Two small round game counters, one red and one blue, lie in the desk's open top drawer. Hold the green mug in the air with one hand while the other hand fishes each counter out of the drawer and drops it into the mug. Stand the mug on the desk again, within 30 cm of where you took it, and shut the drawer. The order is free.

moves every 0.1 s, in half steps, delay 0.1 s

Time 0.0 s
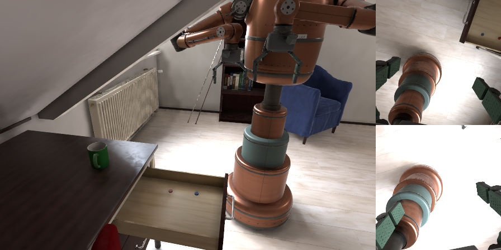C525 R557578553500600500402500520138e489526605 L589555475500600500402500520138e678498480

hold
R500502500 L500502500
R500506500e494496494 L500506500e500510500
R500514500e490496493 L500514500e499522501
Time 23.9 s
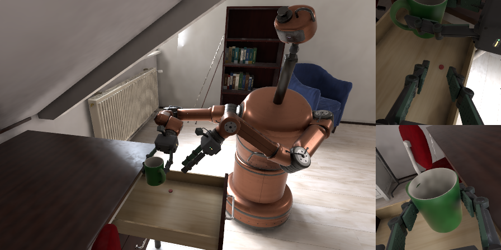C525 R468641442474535410404500528076e475637585 L500649457435576502503500600040e620643463

L445628532
L436622526
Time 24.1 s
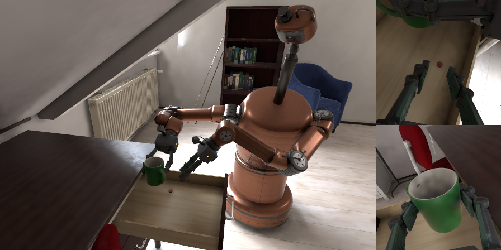C525 R468641442473535410404500528076e475637585 L496660460435576502503500600040e619648466

L436606518
L442586512
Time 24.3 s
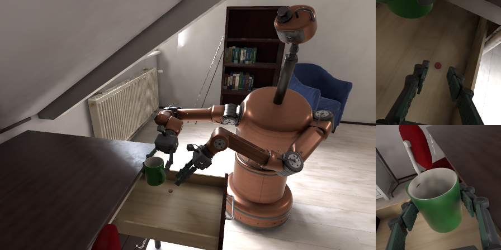C525 R468641442473535410404500528076e475637585 L490670462436577503503499600040e616650470

L460554505
hold
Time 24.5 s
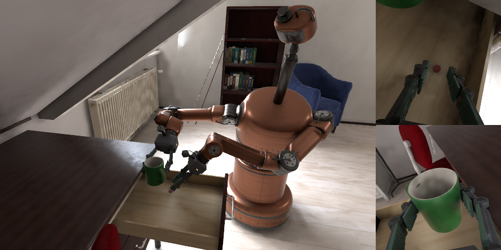C525 R468641442473535410404500528076e475637585 L486676463436577503503499600040e613650474

hold
hold
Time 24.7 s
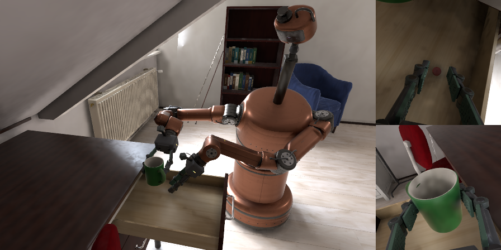C525 R468641442474535410404500528076e475637585 L485677462436576502503500600040e613650474

hold
L496504501
L490510501
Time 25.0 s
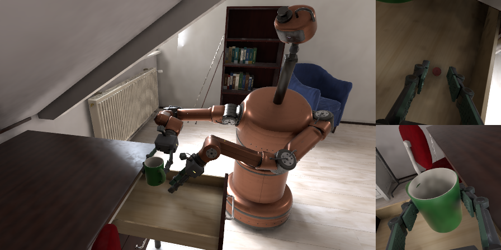C525 R468641442473535410404500528076e475637585 L485677462435576502503500600040e613651474

L487516501
L486516500
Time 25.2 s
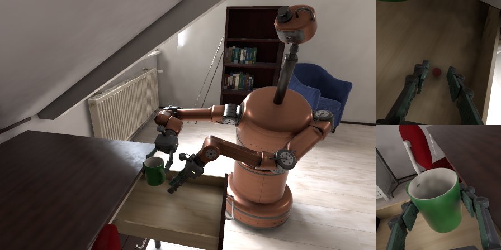C525 R468641442473535410404500528076e475637585 L483679463435576502503500600040e612650475

L492512500
hold
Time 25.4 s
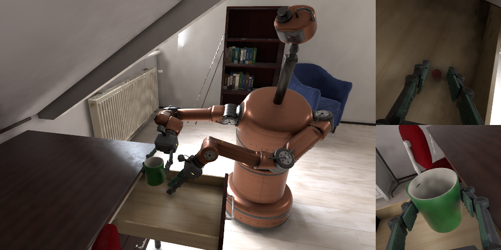C525 R468641442473535410404500528076e475637585 L483680462436576502503500600040e611650476

hold
L501498501500500500474
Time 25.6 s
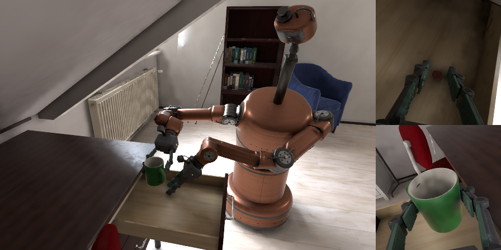C525 R468641442473535410404500528076e475637585 L482680462435576502503500600040e611650477

hold
hold
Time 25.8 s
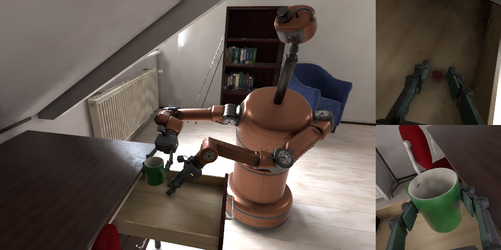C525 R468641442473535410404500528076e475637585 L482680462436576502503500600031e611650477

hold
hold
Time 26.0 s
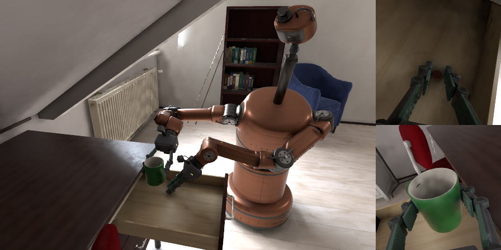C525 R468641442473535410404500528076e475637585 L482680462436576502503500600019e611650477

hold
hold
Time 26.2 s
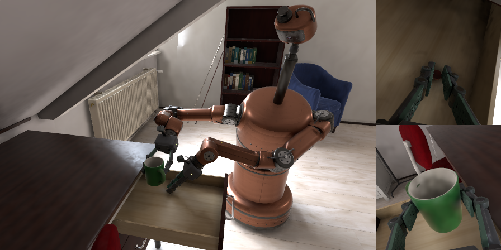C525 R468641442473535410404500528076e475637585 L482680462436576502503500600018e611650477

L500498500499500501495
hold
hold
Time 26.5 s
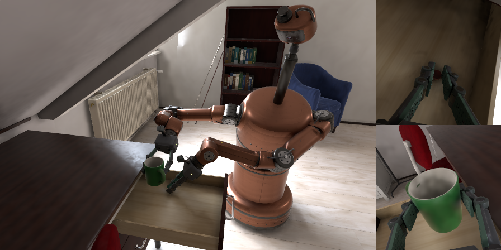C525 R468641442473535410404500528076e475637585 L482680462435576502503500600018e611650477

hold
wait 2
L521472499
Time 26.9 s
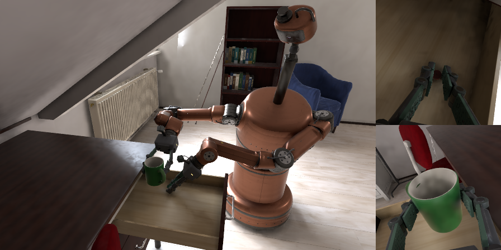C525 R468641442473535410404500528076e475637585 L482680462435576502503500600018e611650477

L541446496
L562410492e540492449
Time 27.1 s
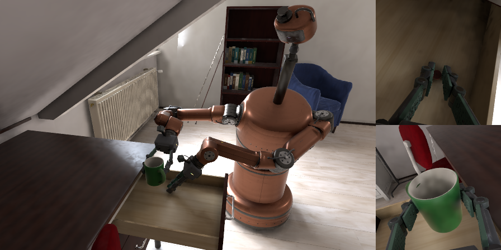C525 R468641442474535410404500528076e475637585 L486676462435576502503500600018e613651475

L572388485e543482444
L571372478501500507500e547480442
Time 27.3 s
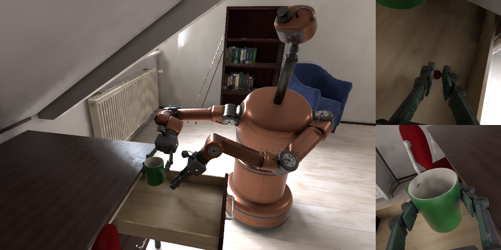C525 R468641442474535410404500528076e475637586 L490669461435576501503500600018e616650470

L565364472501500516500e547486445
L553360465501498524500
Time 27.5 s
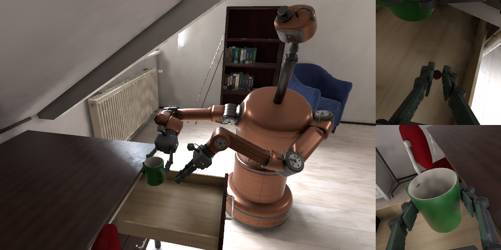C525 R468641442474535410404500528076e475637586 L495659459433574502503500600018e620649466

L540356461500498528500
L520354452500498531500
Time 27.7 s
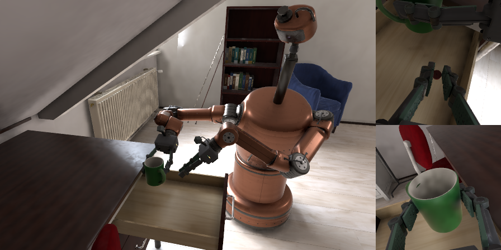C525 R468641442474535410404500528076e475637586 L499648456427569501502500600018e624648462

L499356448500498531500
L468368445501498533500
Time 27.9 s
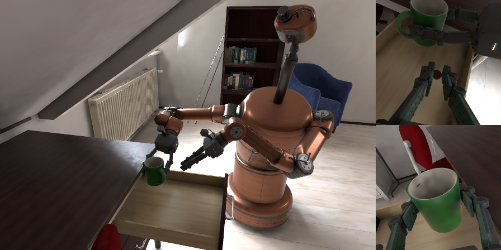C525 R468641442473535410404500528076e475637586 L499633451420561501501500600018e625645460

L435388446501498533500
L402422451500498534500
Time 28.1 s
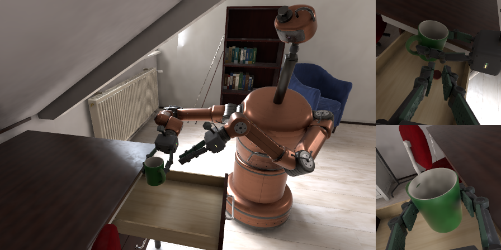C525 R468641442473535410404500528076e475637585 L496626447417555501501500600018e623640460

L377456461500498534500
L377490475498496530500
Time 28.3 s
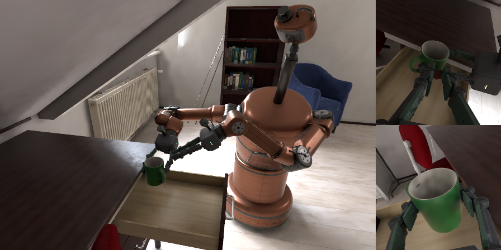C525 R468641442473535410404500528076e475637585 L486621444412548502502499600018e619635463

L391510486498496527522
L429516494
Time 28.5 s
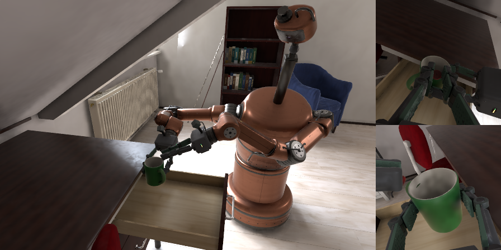C525 R468641442473535410404500528076e475637585 L475622442408540501501499600021e613632468

hold
L489504500
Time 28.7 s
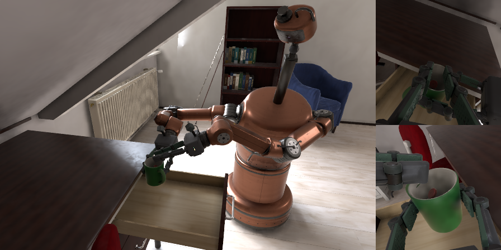C525 R468641442473535410404500528076e475637585 L472623442408538500500500600032e611632471

L499500501500498503500
hold
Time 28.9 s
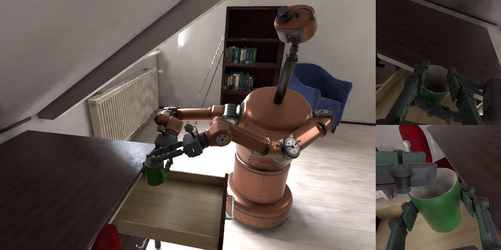C525 R468641442474535410404500528076e475637585 L472623442407537500500500600040e611632471

hold
hold
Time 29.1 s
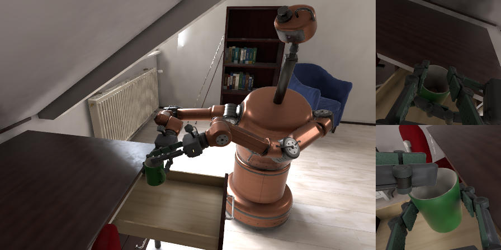C525 R468641442473535410404500528076e475637585 L472623442407537500500500600040e611632471

hold
hold
R507490530500506500500 L523486506500500500460
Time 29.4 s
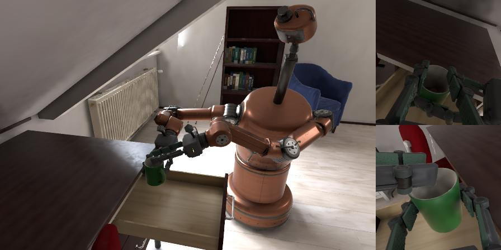C525 R468641442473535410404500528076e475637586 L472623442407537500500500600040e611632471

R511482560500510500500 L547478510
R515466595500518500500 L586486519
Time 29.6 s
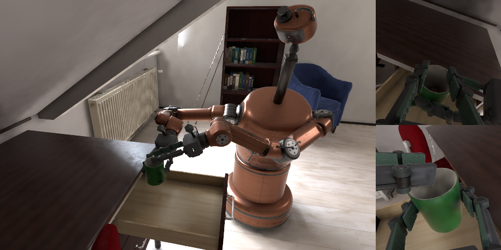C525 R468640445472535411405500530076e476638588 L474622442407537500499500600033e613634469

R512452615499522501500 L616504524
R506440623499524501500 L634530528
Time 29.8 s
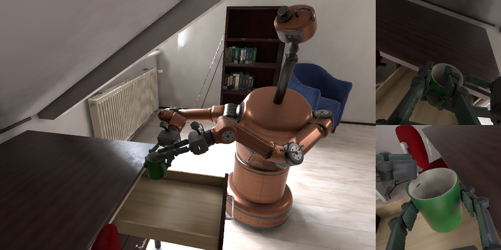C525 R470636456465535413407500537076e478642593 L485622445407537499499500600012e618642465

R499434627499526501500 L641544530
R489426626500526500500 L640554534
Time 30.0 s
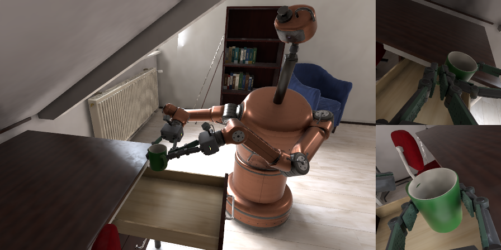C525 R469631466459534415410500543076e481644598 L496625447407537499499500600000e626653462

R476422621500526500500 L638558533
R456418607500526500500 L635562532
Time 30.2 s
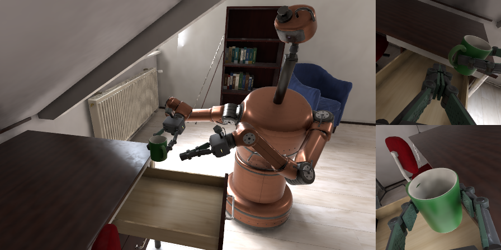C525 R468625476454535418413500549076e483645603 L507630449407536499499500600000e633662461

R434418587500526500500 L634566531
R408430546499528501500 L633568532
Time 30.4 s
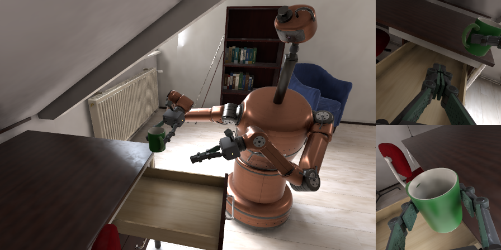C525 R464620481450535421416500554076e484645605 L515634451407536499499500600000e641671461

R388448503499528501500 L633572532
R380474461499528501500 L630574532
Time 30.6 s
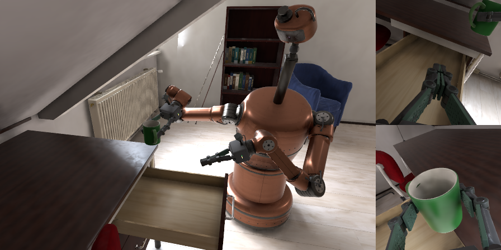C525 R453614483442535426421500561076e483642604 L529641454407536499499500600000e650679462

R382496434499526501500 L627578532
R389516418499524501500 L624580535
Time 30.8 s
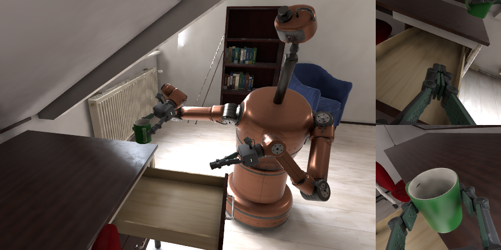C525 R443615477437535430426500567076e480637599 L539647457407536499499500600000e659686464

R396528411499520501500 L621586535
R401542410499514501500 L618590535
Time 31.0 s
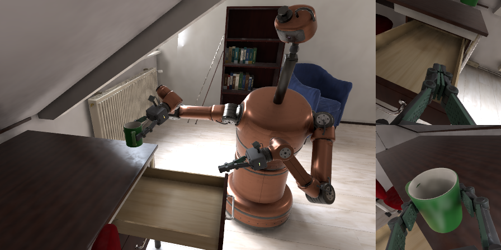C525 R435617470433534434430500571076e477633594 L548654459407536499499500600000e668693468

R405552414 L610594535
R410566426 L583594533
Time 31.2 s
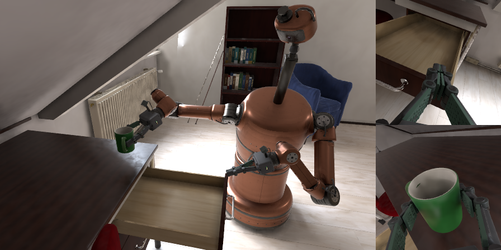C525 R427622463432534435431500573076e475629589 L557661462407537499499500600000e679699473

R420570441 L552588530
R440562464 L525562520
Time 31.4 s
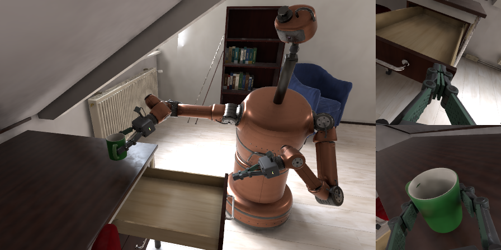C525 R422626459432534435431500573076e474627586 L561667464407537499499500600000e686703478

R461548483500500500540
R480526494500500500540 L504510504
